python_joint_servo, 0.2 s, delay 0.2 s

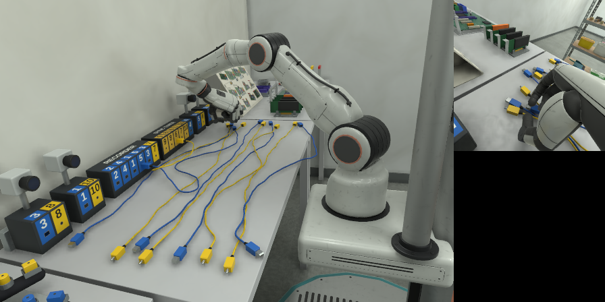R joints 27 46 62 -74 105 113, 589 -464 30, 12 -35 -93, -93 -38 2, 7, tips 24 46 154, 25 88 157, 9 61 105, -14 57 94, -30 55 85. Torso joints 344. Base. Camera 86 826 429, 35 -87 -36, -94 -34 -8
arm.servo_j([0.464, 0.800, 1.083, -1.296, 1.839, 1.971])
arm.gripper.move(0.007)
arm.move_thumb(0.024, 0.046, 0.154)
arm.move_index(0.025, 0.088, 0.157)
arm.move_middle(0.009, 0.061, 0.105)
arm.move_ring(-0.014, 0.057, 0.094)
arm.move_little(-0.030, 0.055, 0.085)
torso.move(0.344)
base.move(0.000, 0.000, 0.000)

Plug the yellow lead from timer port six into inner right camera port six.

arm.servo_j([0.471, 0.848, 1.003, -1.317, 1.922, 1.955])
arm.gripper.move(0.008)
arm.move_index(0.025, 0.087, 0.157)
arm.move_middle(0.009, 0.062, 0.105)
